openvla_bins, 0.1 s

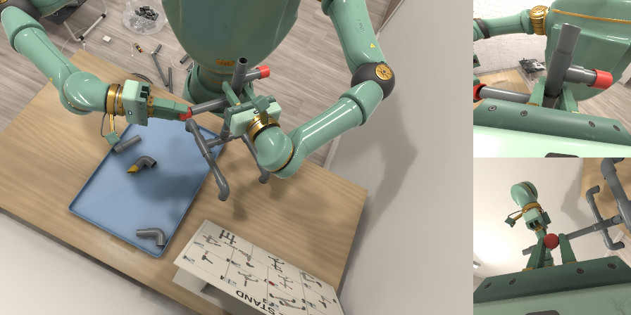R -122 -100 677, 97 16 18, -23 35 91, 26. L -7 -165 699, -45 -77 44, 88 -33 34, 25. Base. Camera 921, 12 -36 -92

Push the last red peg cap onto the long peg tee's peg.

130 128 129 128 128 128 0 128 128 128 128 128 128 1 128 128 128
